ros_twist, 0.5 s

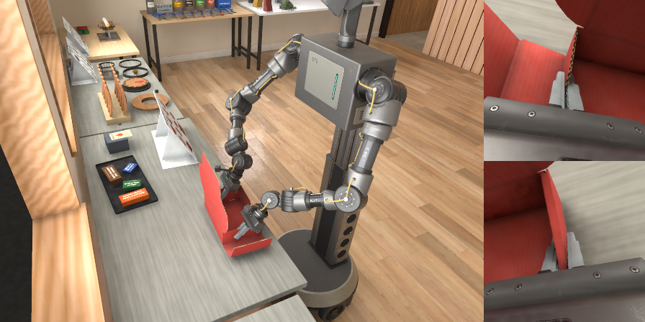R 521 -121 32, 50 -4 -86, -9 -100 0, 10. L 555 131 39, 69 -6 -72, -8 -100 0, 3. Base. Camera 1019 1047 1125, -38 -73 -57, -90 45 3

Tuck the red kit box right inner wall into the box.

right_twist: {linear: {x: -0.001, y: 0.000, z: -0.008}, angular: {x: 0.00, y: 0.00, z: 0.00}}
right_gripper: {position: 0.009}
left_twist: {linear: {x: 0.000, y: 0.000, z: 0.000}, angular: {x: 0.00, y: 0.00, z: 0.00}}
left_gripper: {position: 0.000}
cmd_vel: {linear: {x: 0.000, y: 0.000}, angular: {z: 0.000}}
